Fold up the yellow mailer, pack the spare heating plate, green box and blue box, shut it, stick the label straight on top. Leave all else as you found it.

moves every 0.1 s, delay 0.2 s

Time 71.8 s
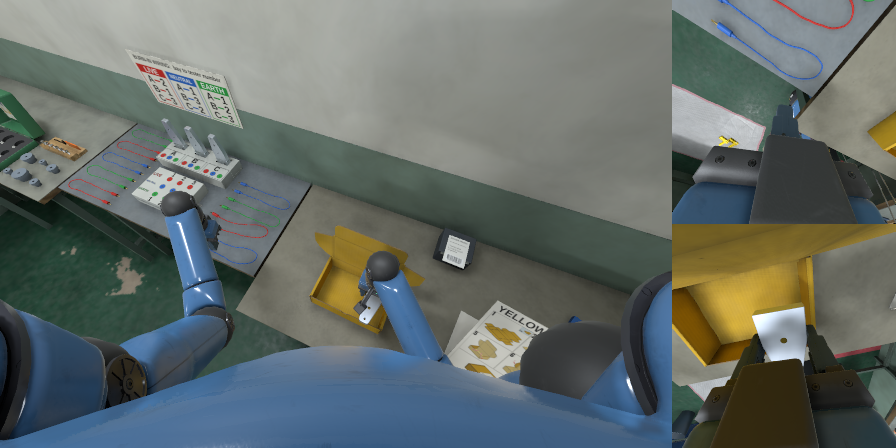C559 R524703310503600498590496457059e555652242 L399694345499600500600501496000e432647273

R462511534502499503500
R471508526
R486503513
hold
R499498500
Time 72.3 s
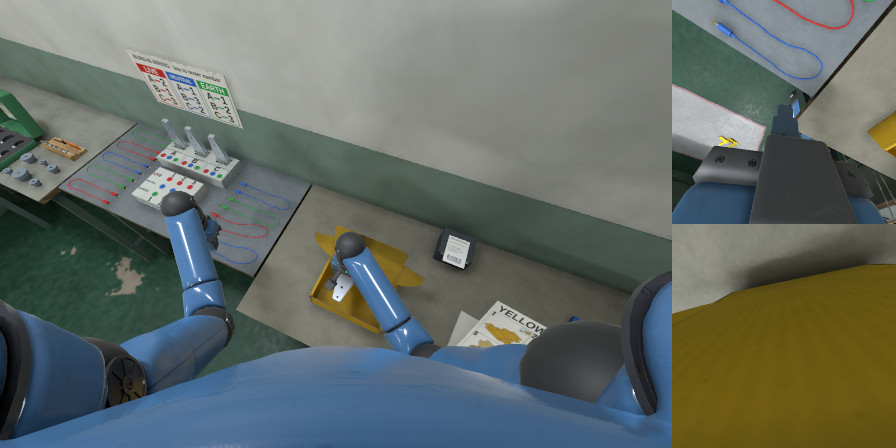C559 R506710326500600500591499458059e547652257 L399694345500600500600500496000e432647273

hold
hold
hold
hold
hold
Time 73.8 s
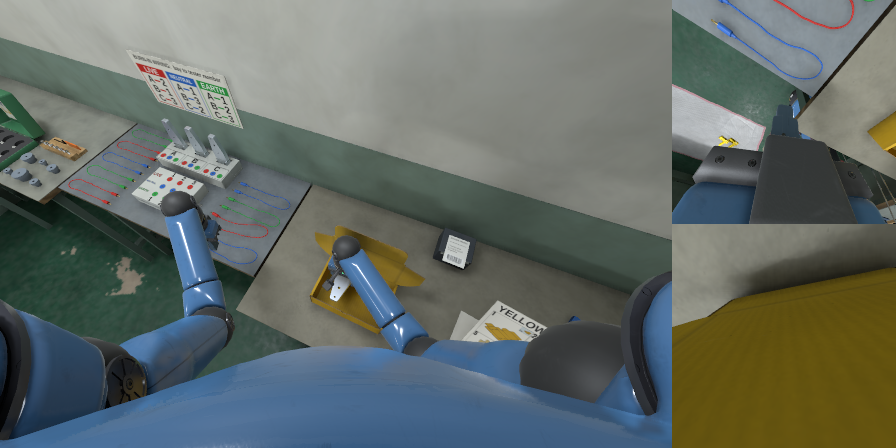C559 R506725327500600500591500458059e545651260 L399694345499600500600501496000e432647273

R500514499500500500514
R500504500
R500500500
hold
hold
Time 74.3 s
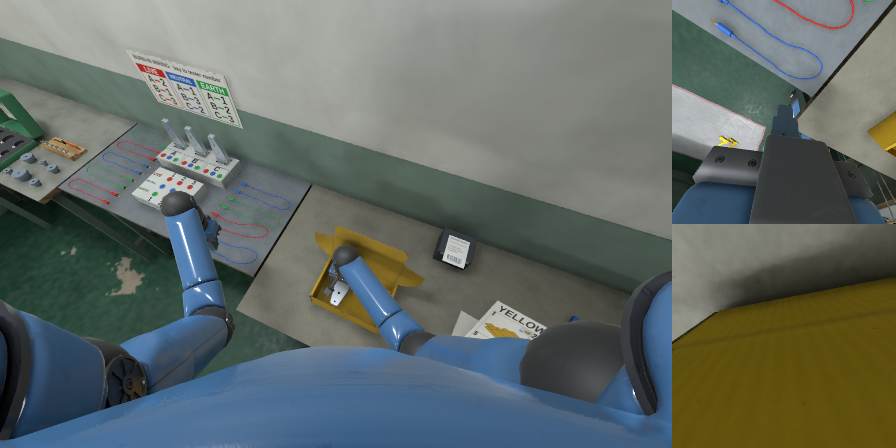C559 R506734327500600500591500458073e544651262 L399694345500600500600500496000e432647273

hold
hold
hold
R500500499
hold
hold
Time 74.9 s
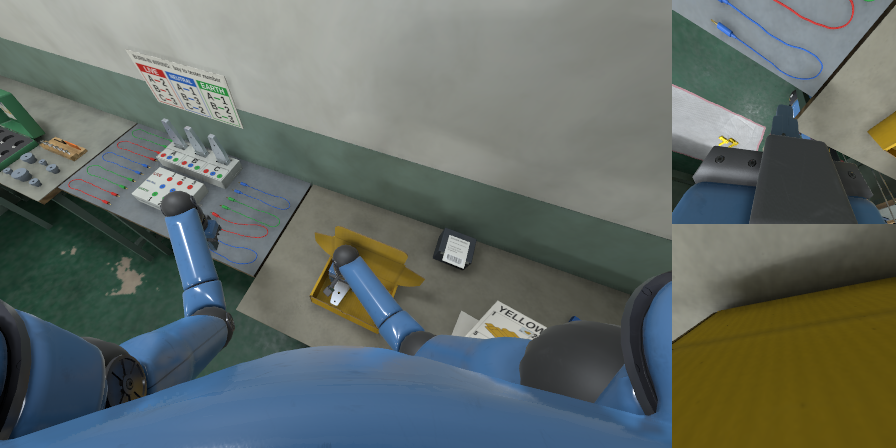C559 R506734327500600500591500458073e544651262 L399694345500600500600500496000e432647273

hold
R500477500
R501455500500500500514
R503448498
R508451494501500500500
R522463486502501500500
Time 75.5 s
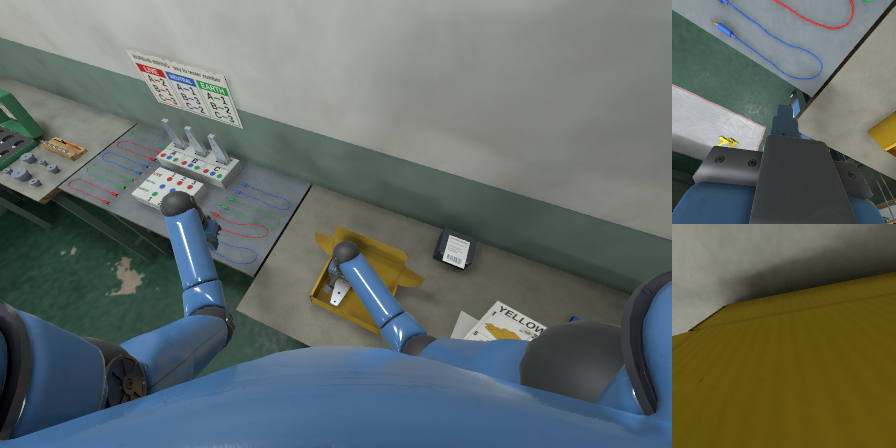C559 R506722327500600500591500458073e546652258 L399694345500600500600500496000e432647273

R536477478503501500500
R543484473504501499500
R544485472504501499500
R544485472504501499500
R543486473504501499500
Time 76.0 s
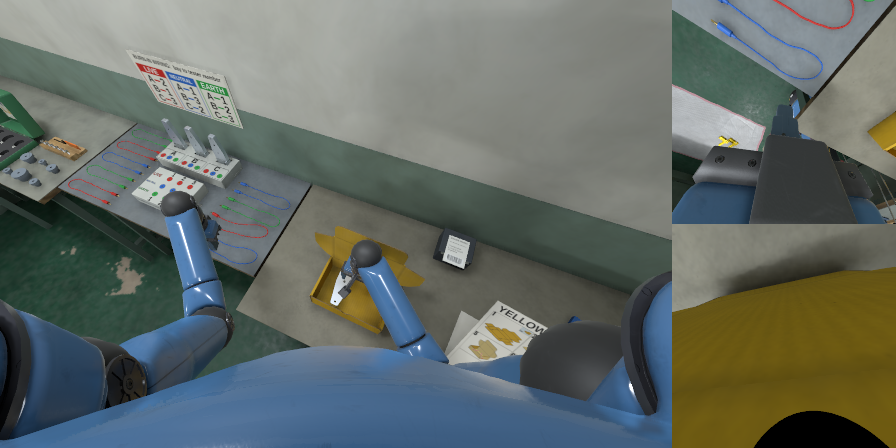C559 R522706317500600506590503457087e556652239 L399694345500600500600500496000e431647273

R543486473504501499500
R543486473504501499500
R543485474504501499500
R544483476503501498500
R546478483501502494500
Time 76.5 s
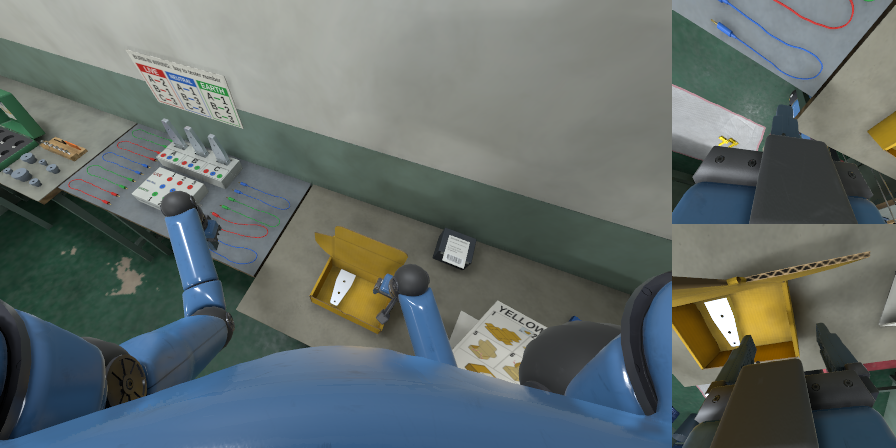C559 R545698303500599513589506456087e556646214 L399694345500600500600500496000e431647273

R547473492498504490500
R547472502495505487500
R547475512494506487500
R545486521496511494500
R543497527499516501500
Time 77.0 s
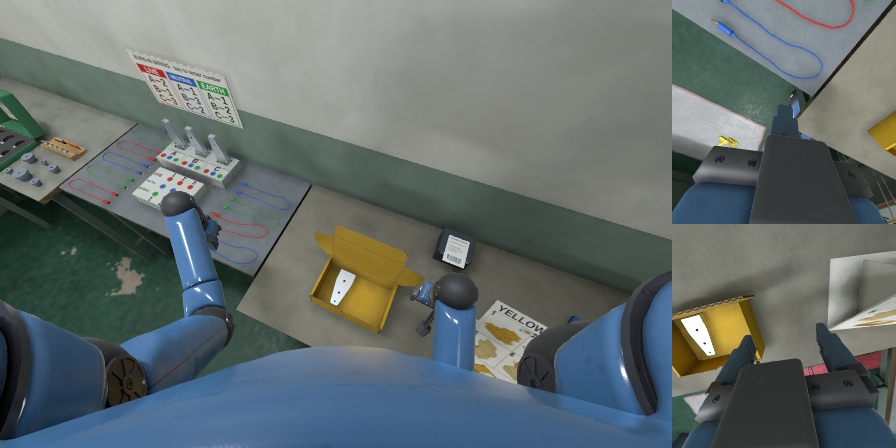C559 R570685299515598511586492450087e546647219 L399694345500600500600500496000e432647273

R542504531500517504500
R541507532500517505500
R541509531500517505500
R542509527500517505500
R545509519500516505500
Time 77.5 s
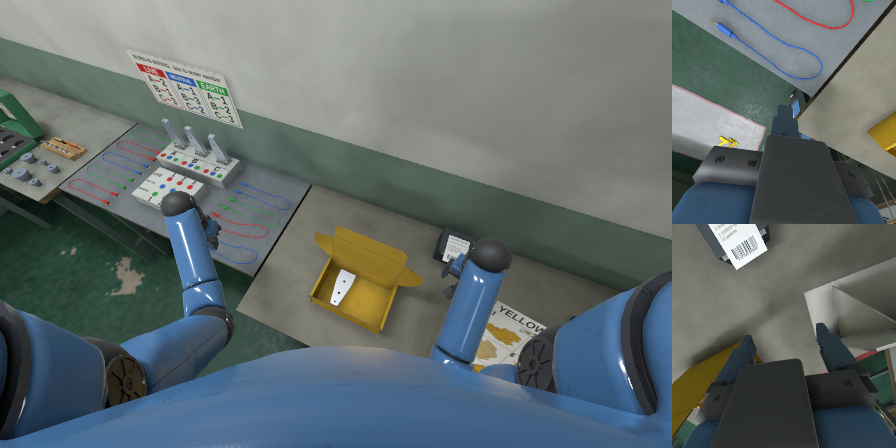C559 R592685314513599505569494428087e552652247 L399694345500600500600500496000e432647273

R548509511500514504500
R550509501500508503500
R550509491500502502500
R548508482500499502500
R545506476499498502500
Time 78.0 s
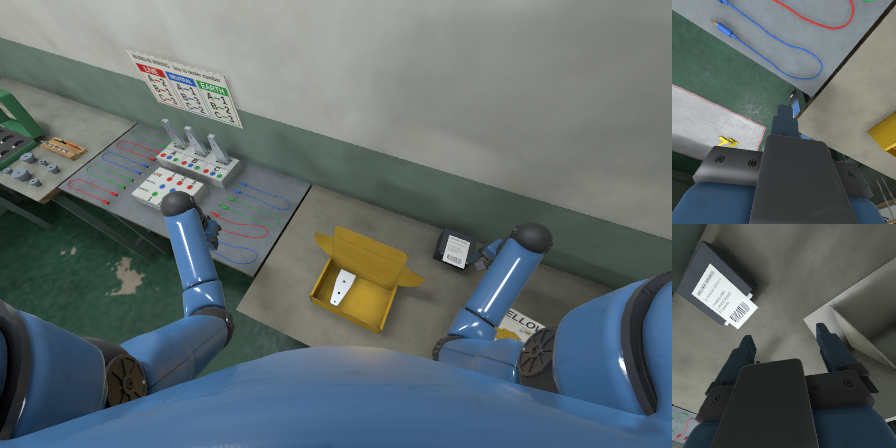C559 R618690320505600502551499414087e565650261 L399694345500600500600500496000e431647273

R544506473
R544506472499499501500
R544506472499498501500
R541506474499498501500
R526504484
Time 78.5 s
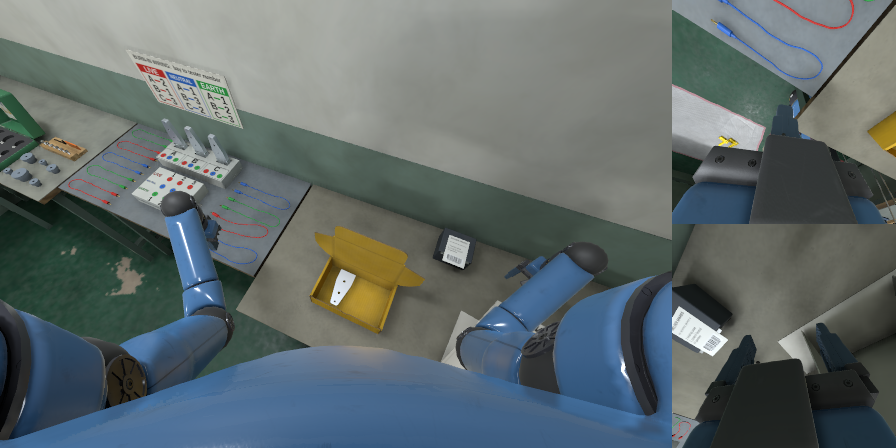C559 R643694307501600501553500415087e578647264 L399694345500600500600500496000e432647273

R509501494
hold
hold
hold
hold
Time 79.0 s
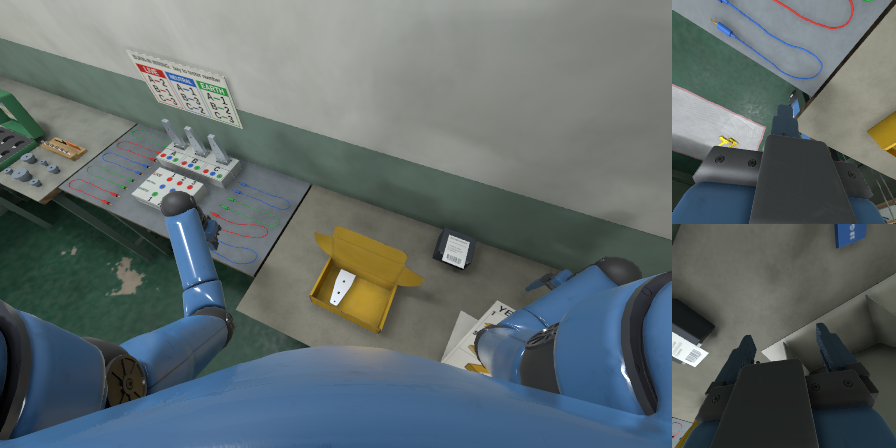C559 R652695301500600500554500416087e582646264 L399694345499600500600501496000e431647273

B499497501
B497491503
B495485504
B495486504
hold
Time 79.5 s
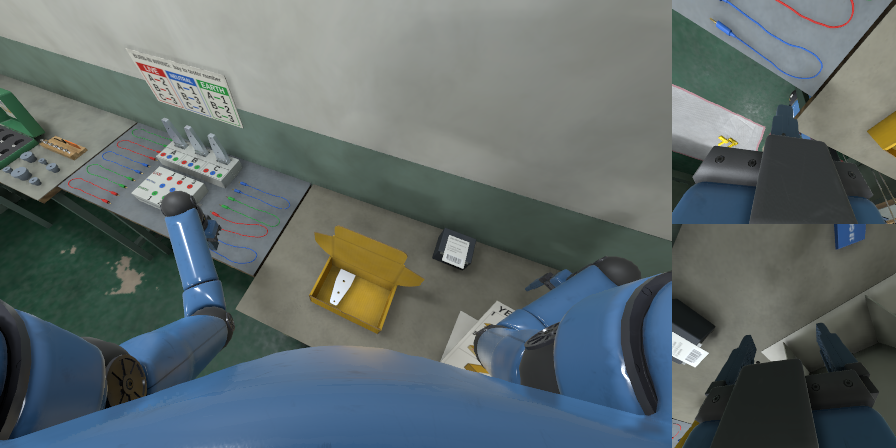C559 R653695301501600500554499416087e584646263 L399694345500600500600500496000e434647272

B499498500
hold
B499499501
B499498501
B498496501
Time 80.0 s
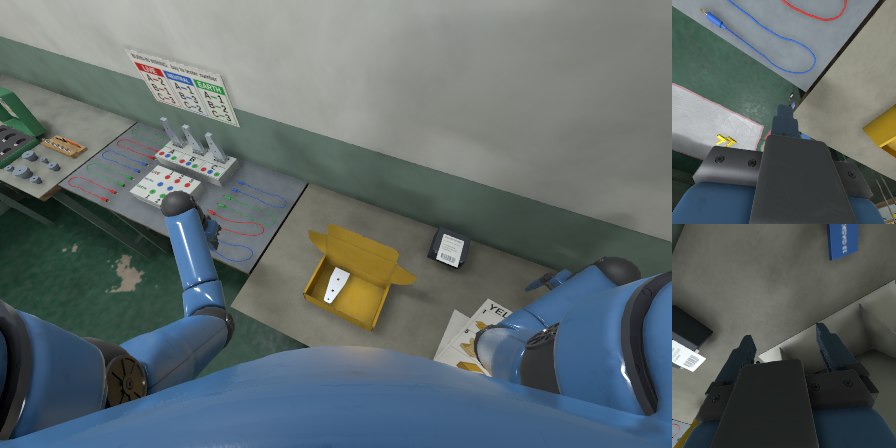C559 R652695302500600500554500416087e582646264 L399694345499600500600501496000e431647273

B498495501
B498494502
B498493502
B497493502
B497493502
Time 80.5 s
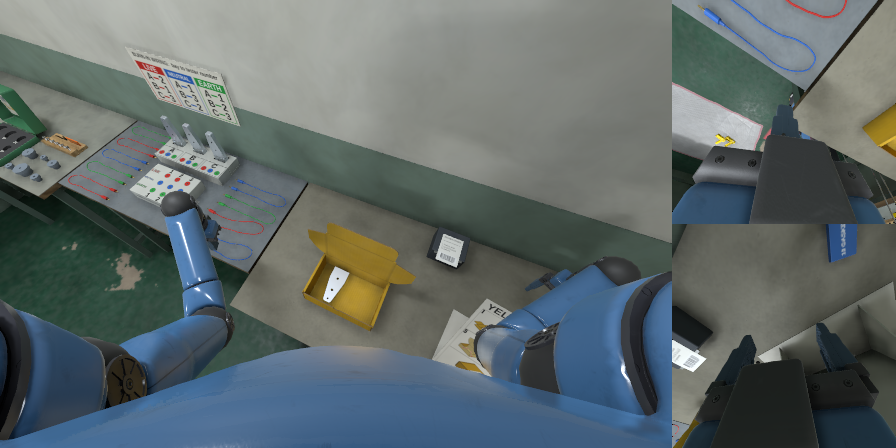C559 R652696302500600500554500416087e581646264 L398694345499600500600501496000e431647273

B497492503
R500500499 B497491503
B496491502
B496491502
B496491503
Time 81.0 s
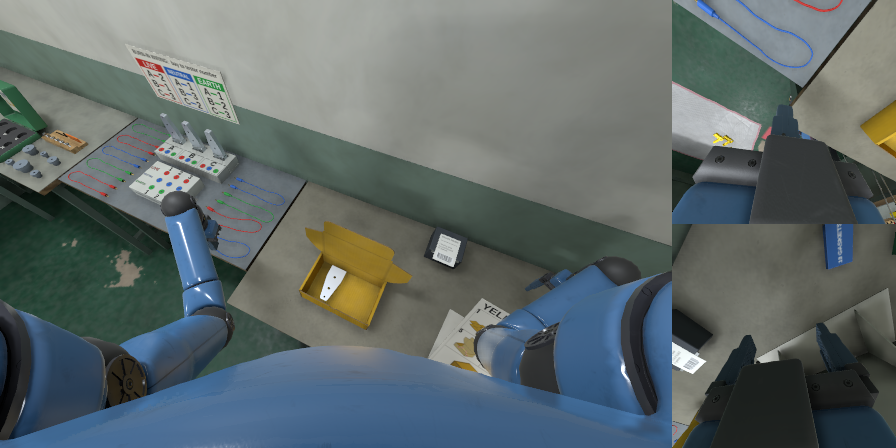C559 R652695301500600500554500416087e583646264 L399694345500600500600500496000e432647273

B497490503
B497490503
B496490503
B496490503
B496490503
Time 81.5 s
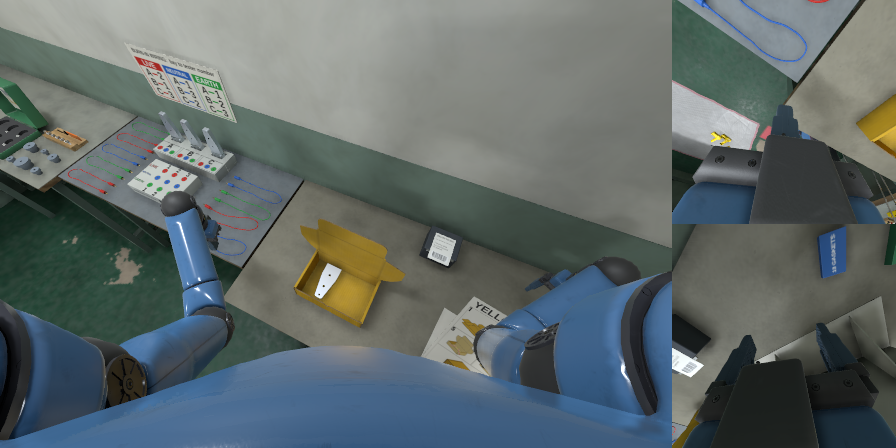C559 R652695301500600500554500416087e583646264 L399694345500600500600500496000e432647273

B496491503
B496491503
B497491503
B497491502
B497492502
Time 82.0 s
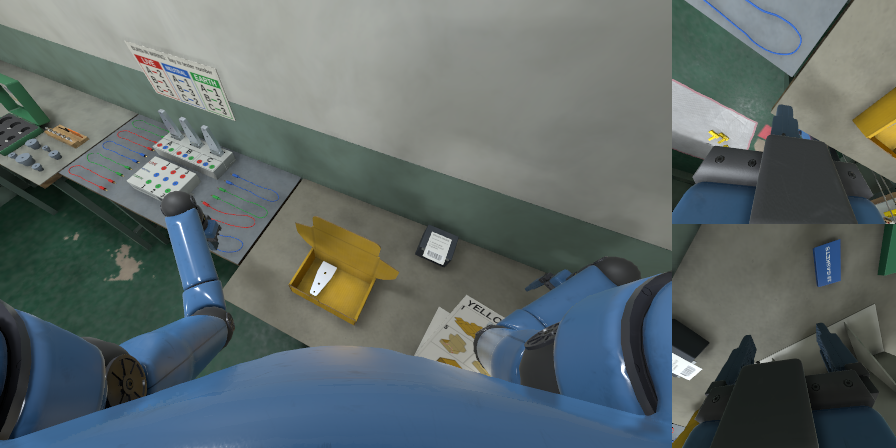C559 R652695302500600500554500416087e582646264 L399694345499600500600501496000e432647273

B497492502
B497493502
B497493502
B498494502
B498495502
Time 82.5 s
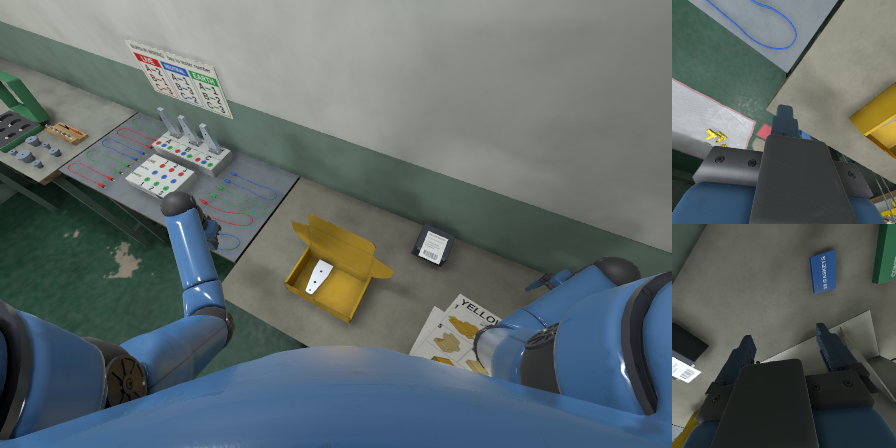C559 R652696301500600500554500416087e582646264 L399694345499600500600501496000e432647273

B498496501
B498496501
hold
B500498501
hold
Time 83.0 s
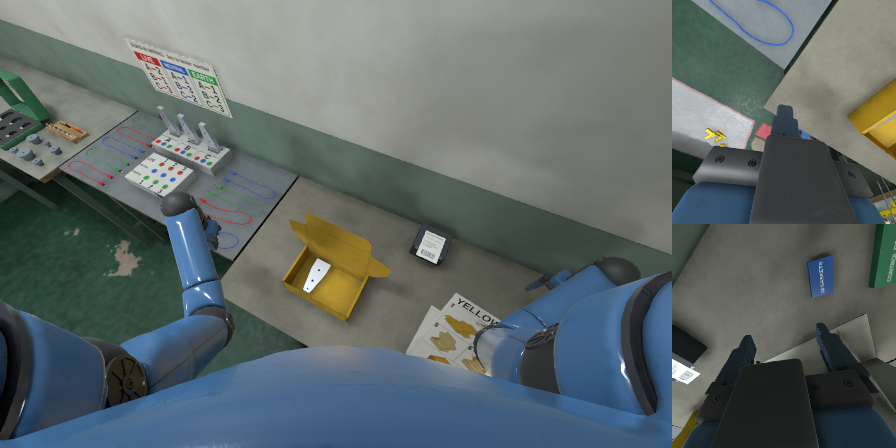C559 R652695301500600500554500416087e582646264 L399694345500600500600500496000e432647273

hold
hold
hold
hold
hold
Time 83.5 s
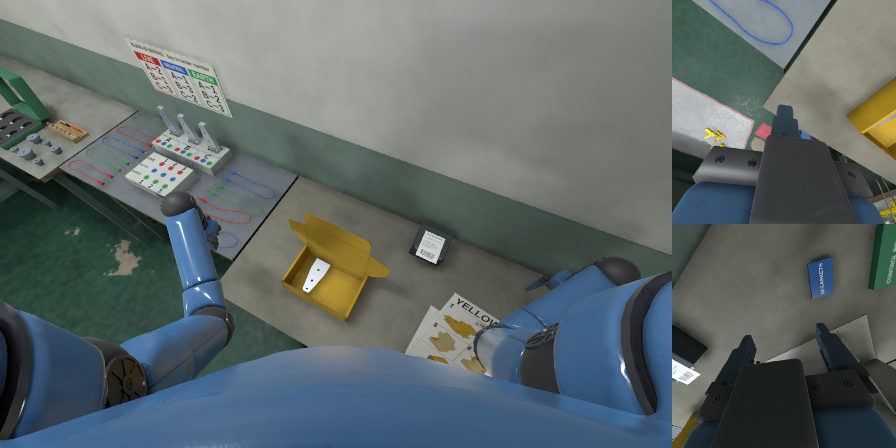C559 R652696301500600500554500416087e582646264 L399694345500600500600500496000e431647273

hold
hold
hold
hold
hold
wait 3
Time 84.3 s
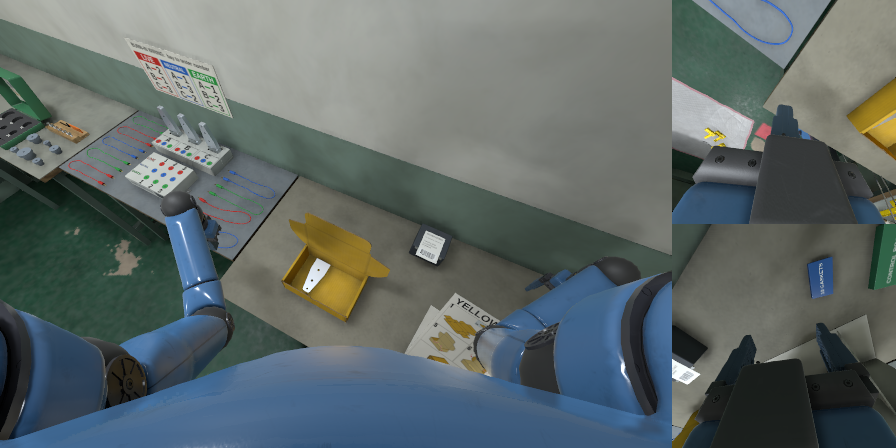C559 R652695301500600500554500416087e582646264 L399694345500600500600500496000e431647273

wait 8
B499499500
B498498500
B498497500
B498496500
B497495500
B496494500
B496494500
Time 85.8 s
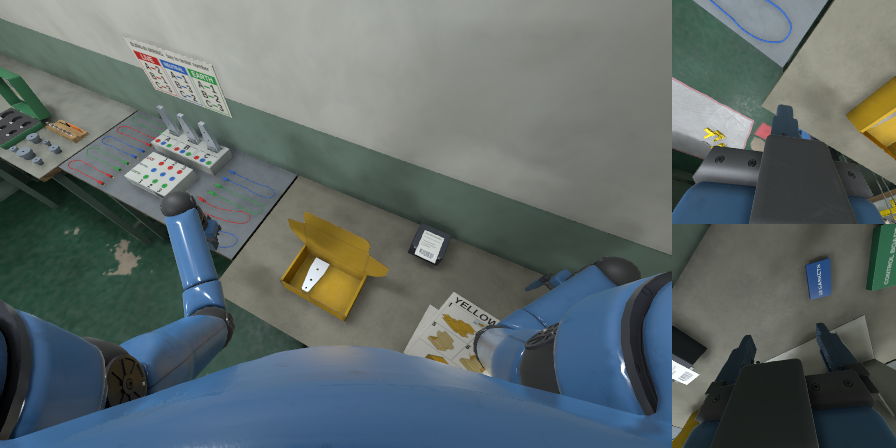C559 R652695302500600500554500416087e582646264 L399694345500600500600500496000e432647273

B495493500
B495493500
B495492500
B495492500
B494491501
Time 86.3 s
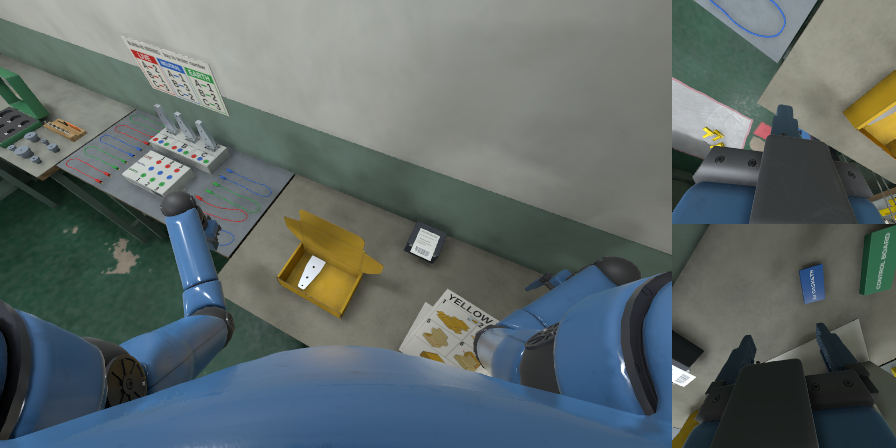C559 R652695302500600500554500416087e582646264 L399694345500600500600500496000e432647273

B494492501
B494491500
B494491500
B494491500
B494492500
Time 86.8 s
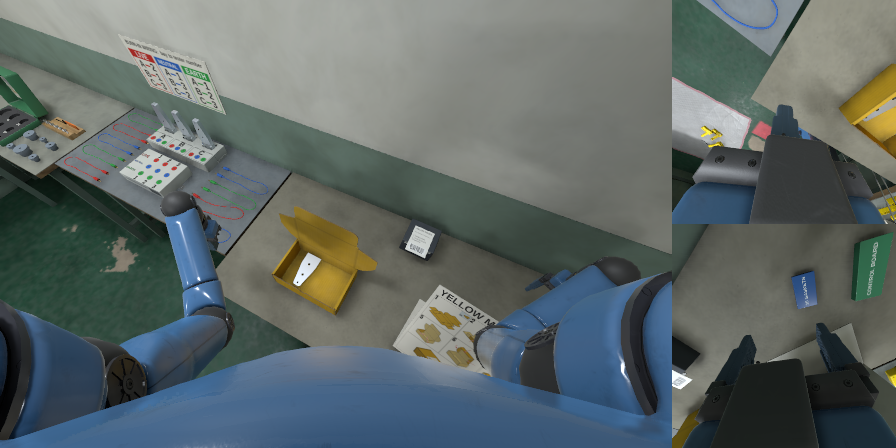C559 R652695301500600500554500416087e582646264 L399694345500600500600500496000e432647273

B494492500
B495492500
B495493500
B495493500
B496494500
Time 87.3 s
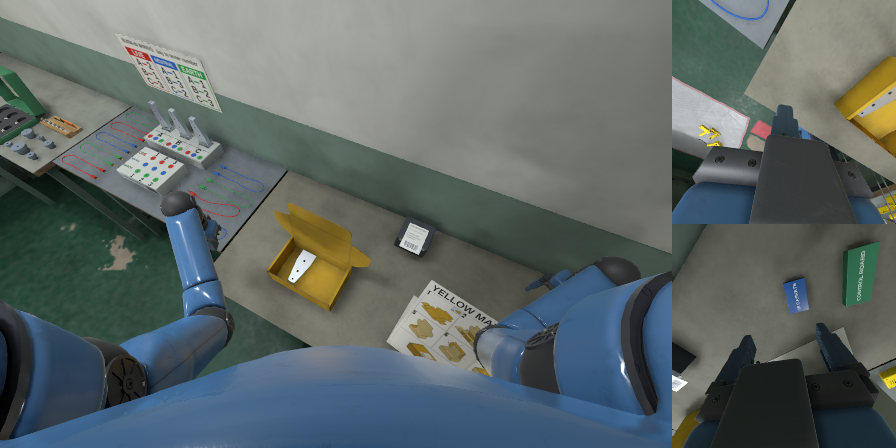C559 R652695302500600500554500416087e582646264 L399694345500600500600500496000e432647273

B497495500
B497495500
B497496500
B498497500
B498498500
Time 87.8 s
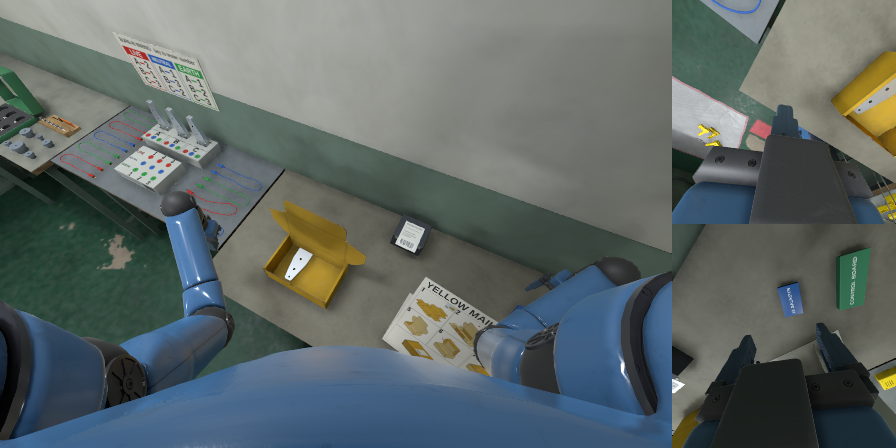C559 R652695301500600500554500416087e582646264 L399694345500600500600500496000e432647273

hold
hold
hold
hold
hold
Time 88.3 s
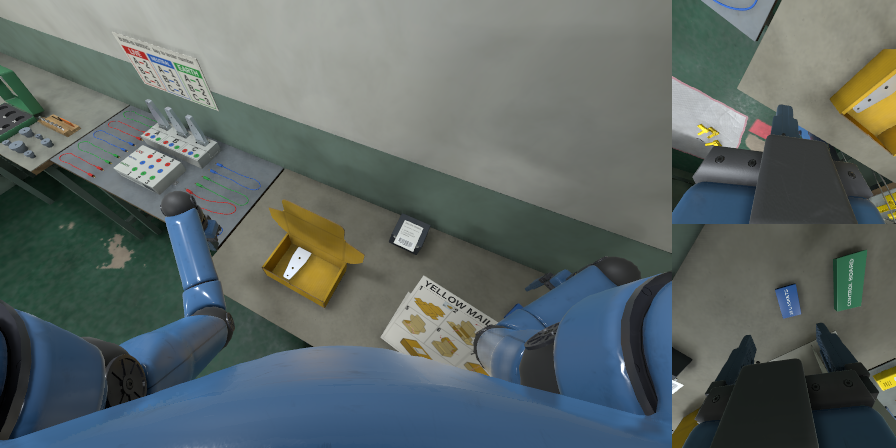C559 R652695302500600500554500416087e582646264 L399694345499600500600501496000e431647273

hold
hold
hold
hold
hold
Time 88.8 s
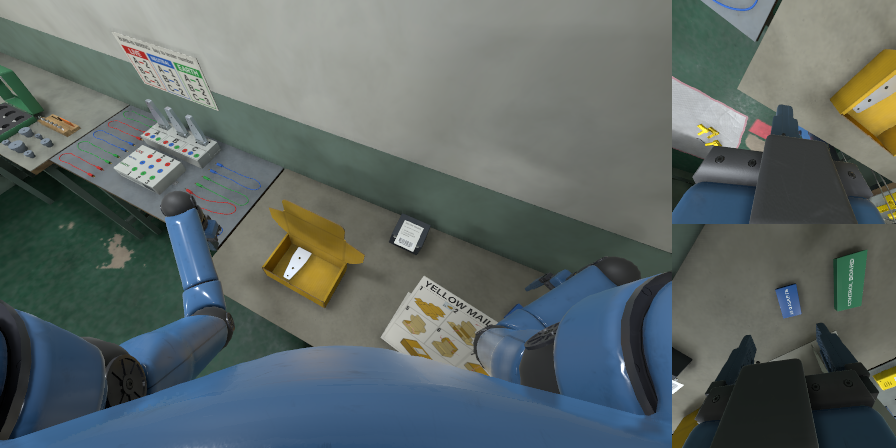C559 R652696302500600500554500416087e582646264 L399694345499600500600501496000e431647273

hold
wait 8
R515507488499499499500
R531514476498498497500
R537516471498497497500
R537516471498497497500
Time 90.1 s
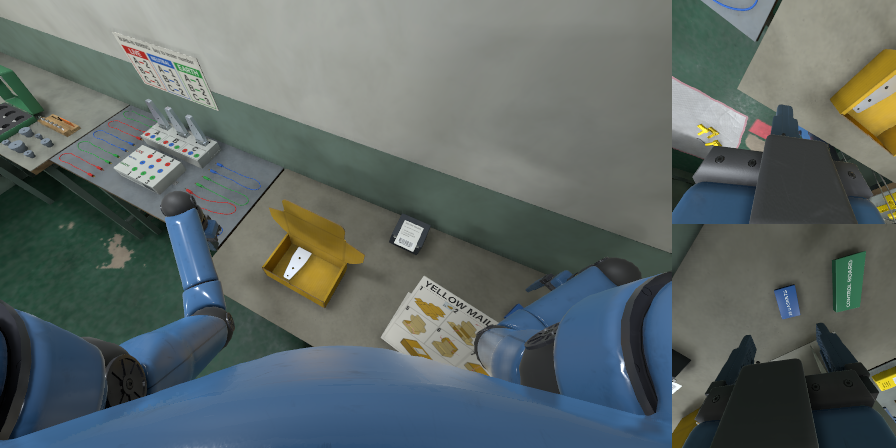C559 R657698298501600499555498417087e585645263 L399694345500600500600500496000e432647273

R536518472498497497500
R534520473498497496500
R531522476
R526524480499499498500
R522526483
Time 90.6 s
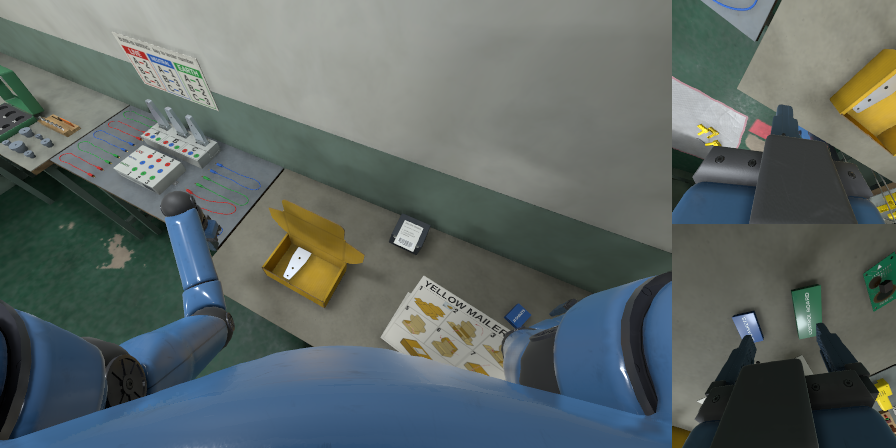C559 R675708283507600496559492420087e597639262 L399694345500600500600500496000e431647273

R519525486
R512516492
R504506497
R500501499
hold
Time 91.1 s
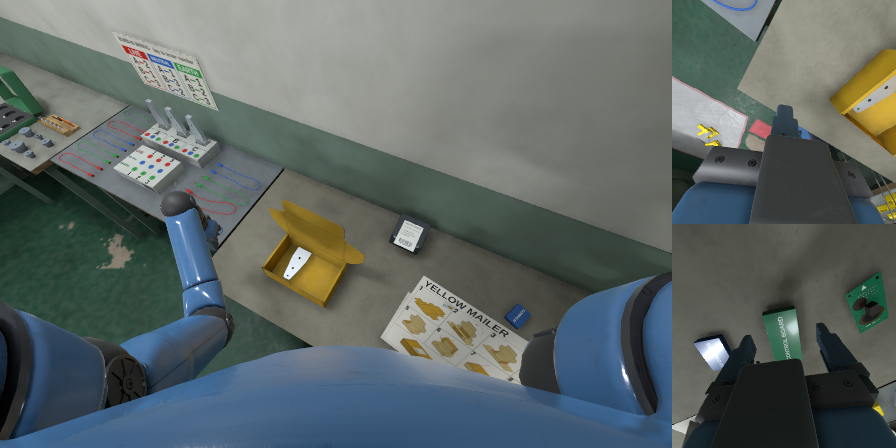C559 R685720276508600495560492420087e608632261 L399694345499600500600501496000e431647273

R500499500
hold
R500503499
R494515496
R488526492
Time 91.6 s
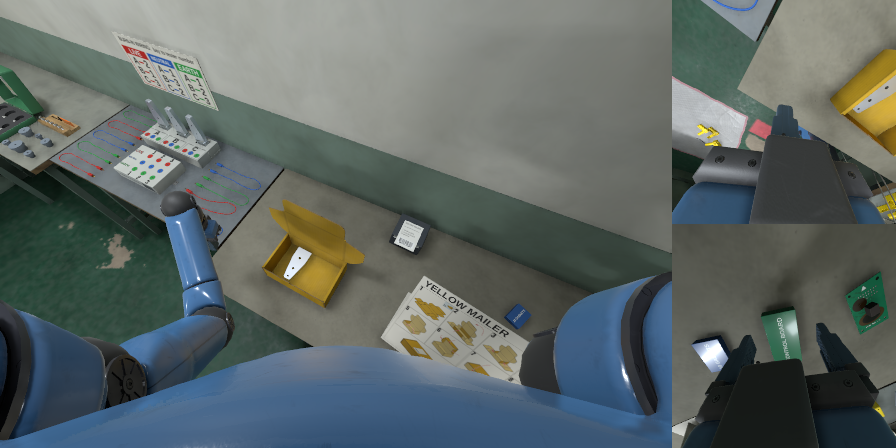C559 R685720276508600495560491420087e608632261 L399694345500600500600500496000e432647273

R486528491
R489522493500500500465
R493514495
R497508497
R499504499
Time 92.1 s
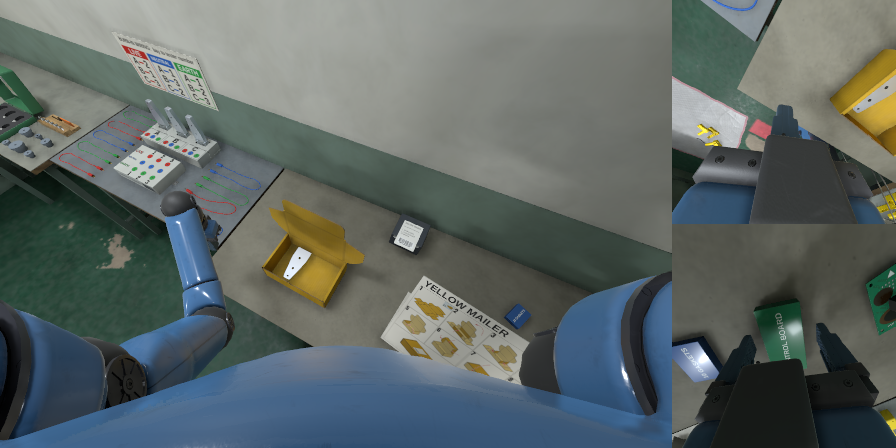C559 R679732272508600495560491420087e608632260 L399694345500600500600500496000e432647273

hold
hold
R500500500500500500490
hold
hold
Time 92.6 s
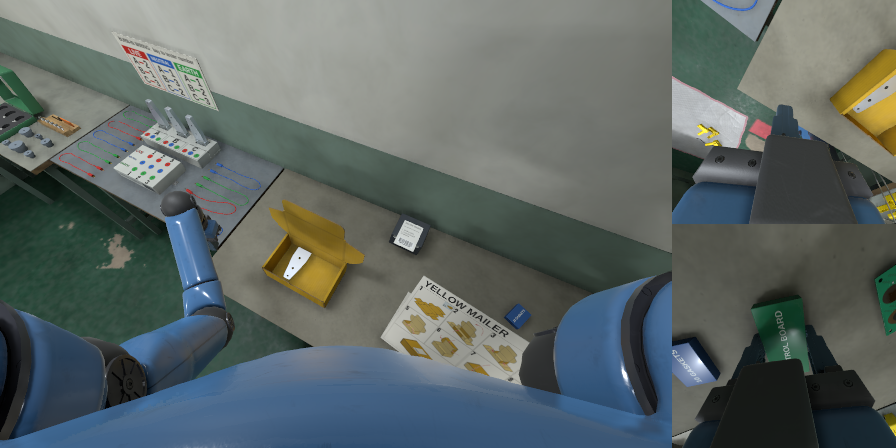C559 R679734272508600495560491420057e609631260 L399694345499600500600500496000e431647273

hold
R505480508
R508461518
R494460526501499500500
R475469531501498500500
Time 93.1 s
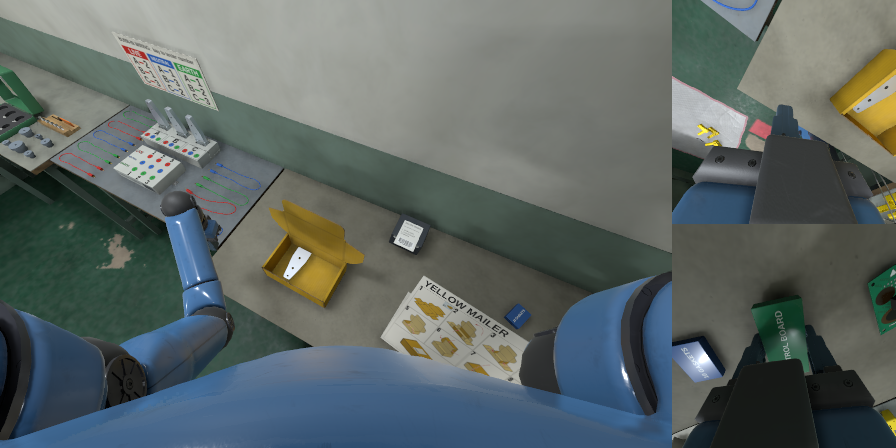C559 R681725276508600495560491420057e605634261 L399694345499600500600501496000e431647273

R464476533501498500500
R461479534501498500500
R460481533501498500500
R460481532502498500500
R458482531502498500500
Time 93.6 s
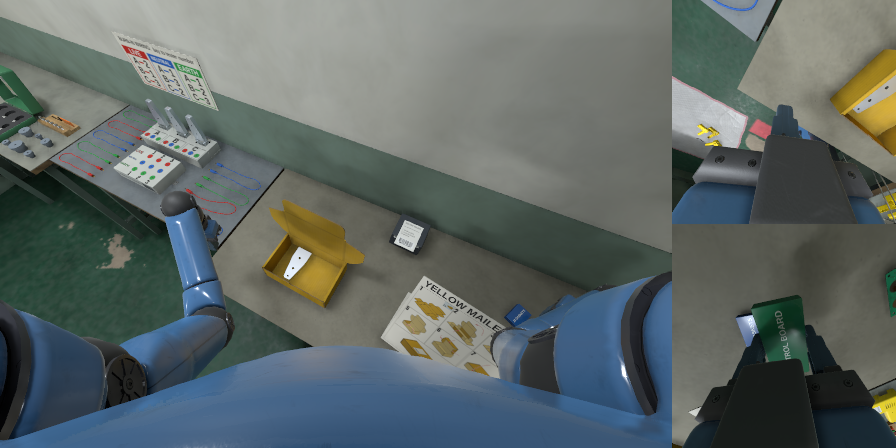C559 R664712293509600497563492422057e586645262 L399694345499600500600501496000e432647273

R457484530501498500500
R455485529501498500500
R454486527
R453488525501499500500
R452489524
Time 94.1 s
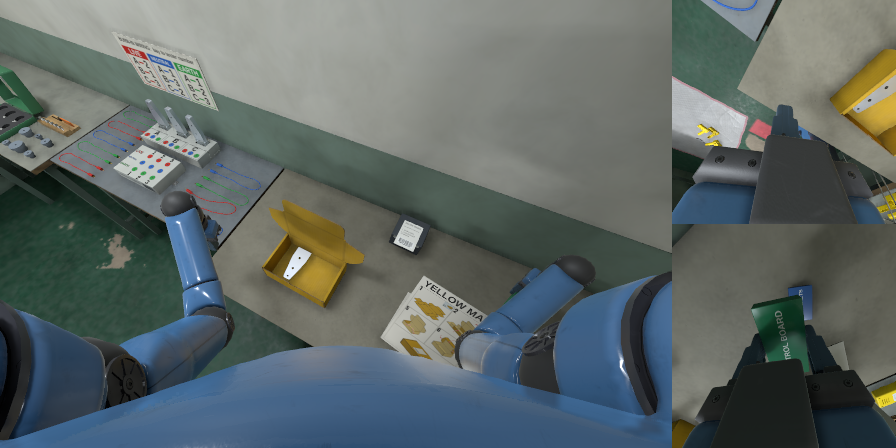C559 R640703309511599499565492424057e570650261 L399694345499600500600501496000e432647273

R451490524501499500500
R451490523
R452490523501499500500
R451490523
R451489523501500499500
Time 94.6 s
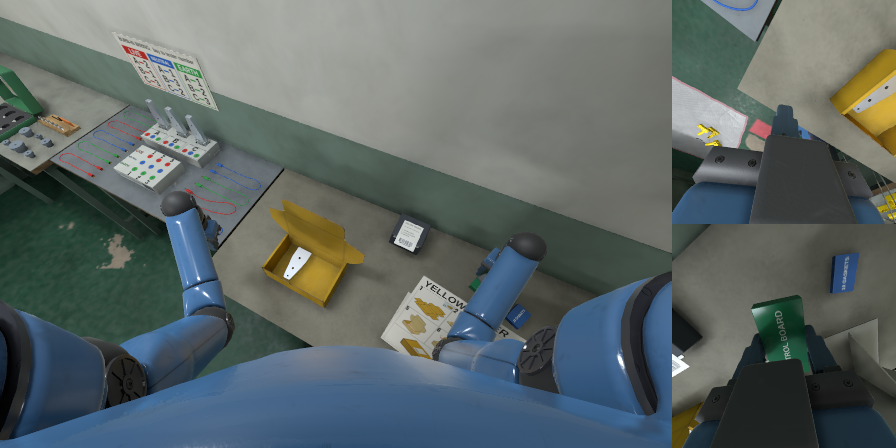C559 R614697322512599501566492425057e560652258 L399694345499600500600501496000e431647273

R451489523
R451490523501499500500
R450490522
R449491518501499500500
R448492513
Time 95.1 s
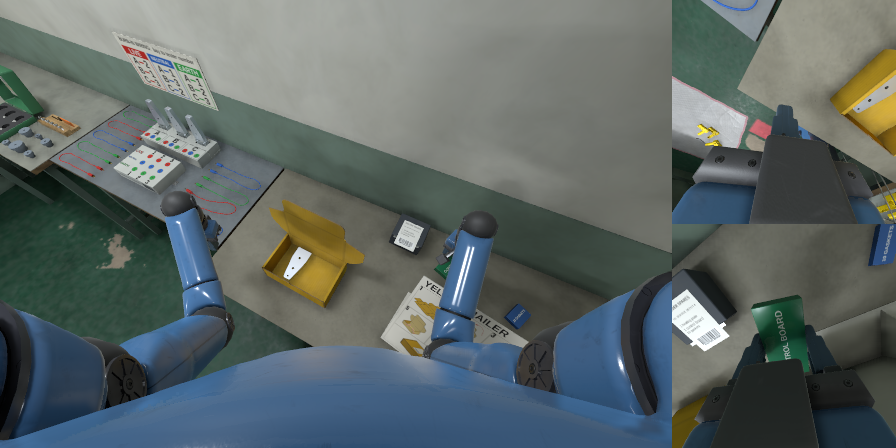C559 R587692334514599502566492426057e556652259 L399694345499600500600501496000e432647273

R446494505501499500500
R446495498501498500500
R446497489500496502500
R448500482498495503500
R451502475498494504500
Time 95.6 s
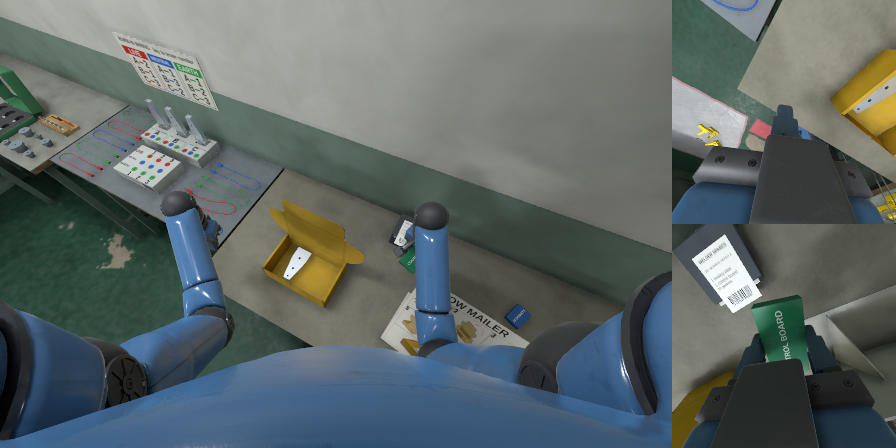C559 R558689335514599503569493428057e552652256 L399694345499600500600501496000e432647273

R454503470499495504500
R456505467499495504500
R455507467498494504500
R453509472498494503500
R450512479498494503500
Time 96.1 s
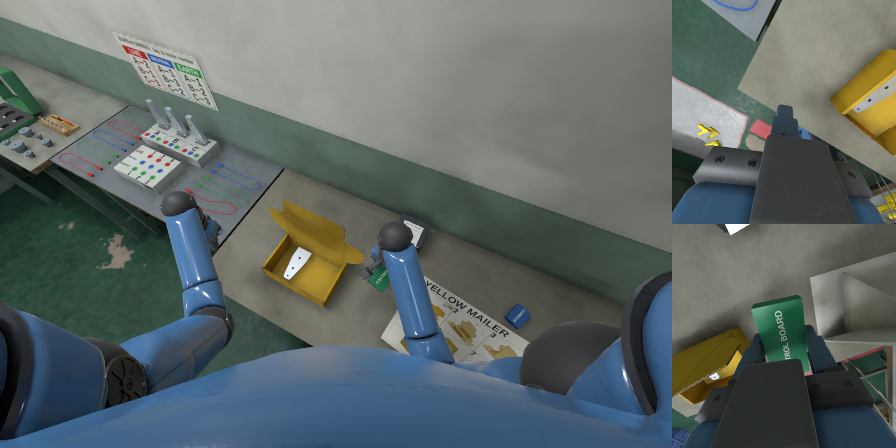C559 R533691320508600502576495436057e553652245 L399694345499600500600501496000e431647273

R448514490499494504500
R448515501499495503500
R450517511500495502500
R452517520501495502500
R456517527501495502500
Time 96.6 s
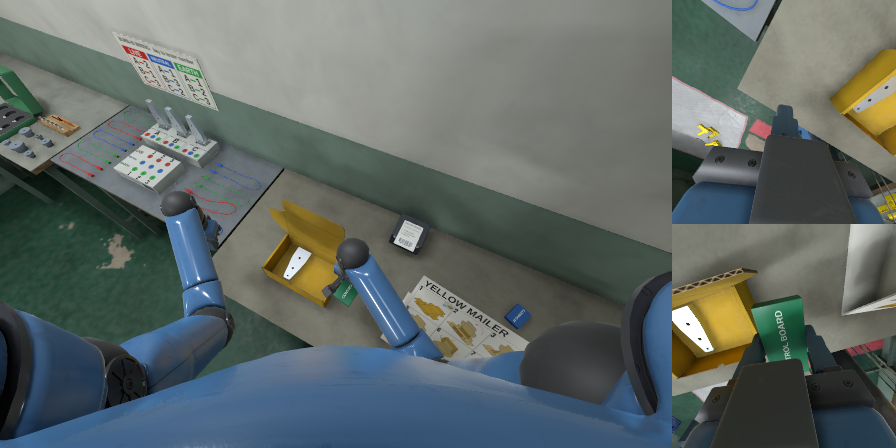C559 R506699316505600501583497444057e549652251 L399694345499600500600501496000e431647273

R459517532501496502500
R461516534501496502500
R464515531501496502500
R477509520
R490503508
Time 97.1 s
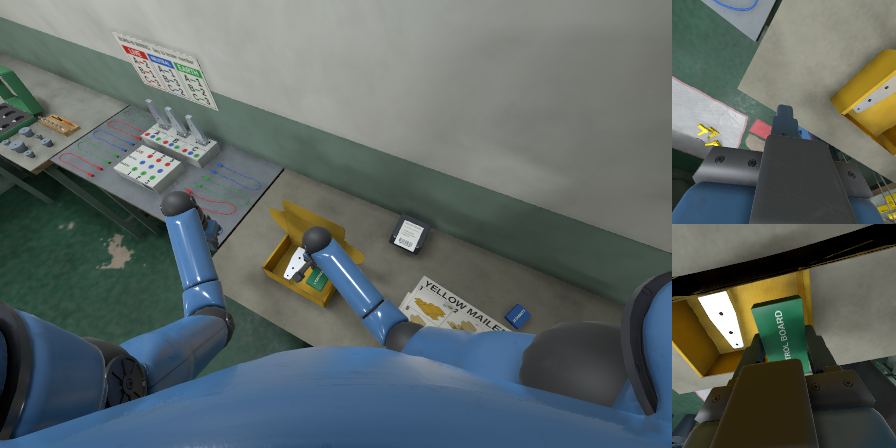C559 R484709332502600503587499451057e534648269 L399694345499600500600501496000e432647273

hold
hold
hold
hold
hold
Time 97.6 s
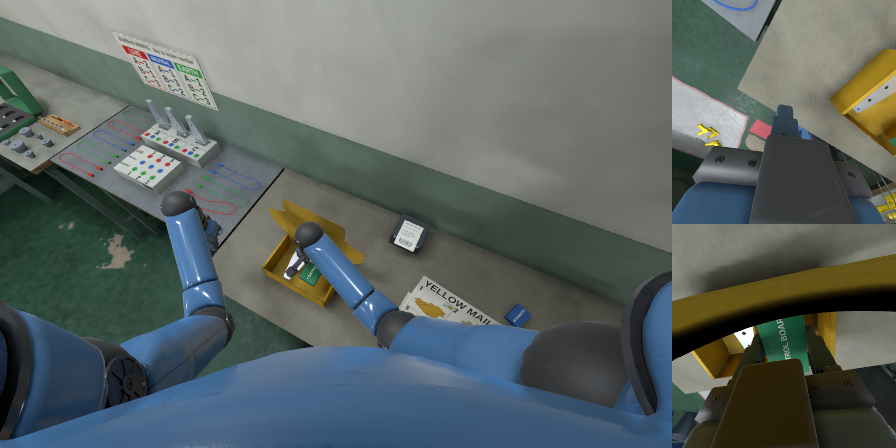C559 R482710334501600503587500451057e532647272 L399694345499600500600501496000e431647273

hold
hold
R500499500
hold
hold
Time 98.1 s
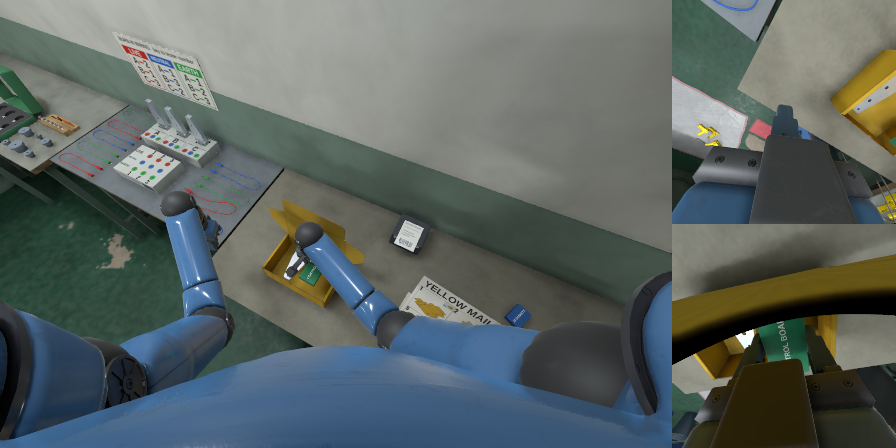C559 R482710334502600503587500451057e532647271 L399694345500600500600500496000e432647273

hold
R499520500499500499500
R499541499499500498500
R499548498499500497500
R499545499499500498500
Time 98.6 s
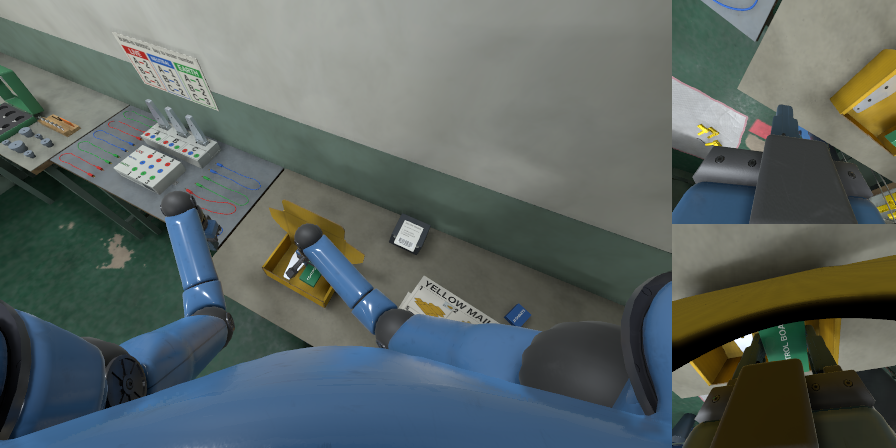C559 R481719334503600502587498451057e530646273 L399694345499600500600501496000e431647273

R500531499
R500515499500500500515
R500505500
hold
hold
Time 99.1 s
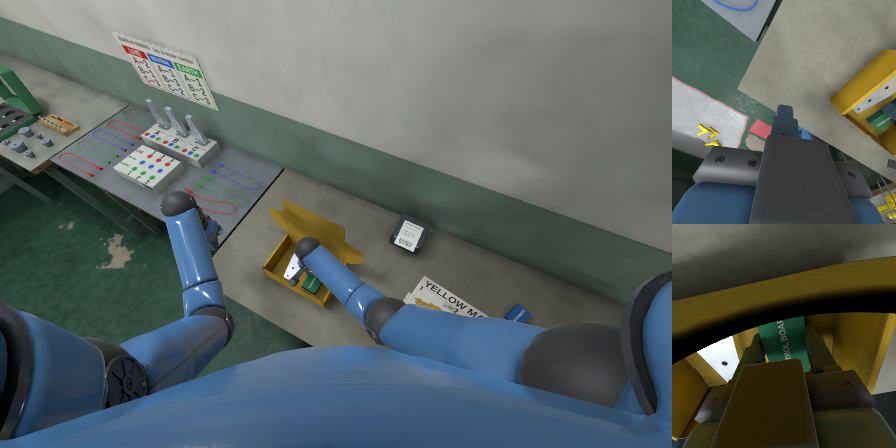C559 R481733334506600501587495451057e526643278 L399694345500600500600500496000e432647273

hold
hold
hold
hold
hold
